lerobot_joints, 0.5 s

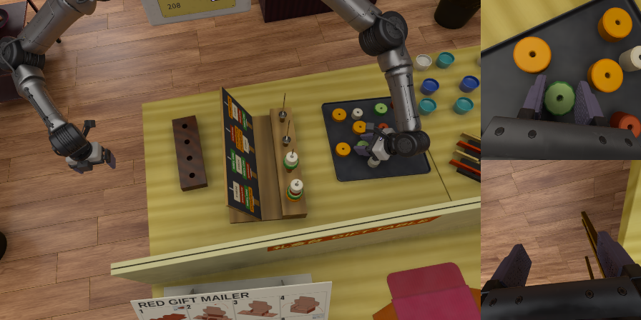R joints 5 61 -24 112 56 -86 31, 376 -413 88, 0 0 -100, 0 100 0, 94. L joints 41 51 -60 52 101 -96 40, 429 467 29, -45 -50 -74, -74 67 0, 41. Torso joints 433. Base. Camera 877 36 1047, -41 1 -91, 15 99 -5
{"right_j1.pos": 4.9, "right_j2.pos": 61.0, "right_j3.pos": -23.7, "right_j4.pos": 112.0, "right_j5.pos": 56.5, "right_j6.pos": -85.9, "right_j7.pos": 30.6, "right_grip.pos": 100, "left_j1.pos": 40.9, "left_j2.pos": 51.1, "left_j3.pos": -60.2, "left_j4.pos": 52.4, "left_j5.pos": 101.4, "left_j6.pos": -95.8, "left_j7.pos": 40.0, "left_grip.pos": 43, "t1.pos": 432.7, "forward.pos": 0.0, "left.pos": 0.0, "turn_left.pos": 0.0}

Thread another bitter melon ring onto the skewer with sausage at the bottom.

{"right_j1.pos": 4.8, "right_j2.pos": 61.0, "right_j3.pos": -23.7, "right_j4.pos": 112.0, "right_j5.pos": 56.4, "right_j6.pos": -85.9, "right_j7.pos": 30.6, "right_grip.pos": 100, "left_j1.pos": 40.8, "left_j2.pos": 57.3, "left_j3.pos": -57.6, "left_j4.pos": 65.3, "left_j5.pos": 105.7, "left_j6.pos": -95.5, "left_j7.pos": 51.9, "left_grip.pos": 40, "t1.pos": 433.3, "forward.pos": 0.2, "left.pos": 0.0, "turn_left.pos": 0.0}
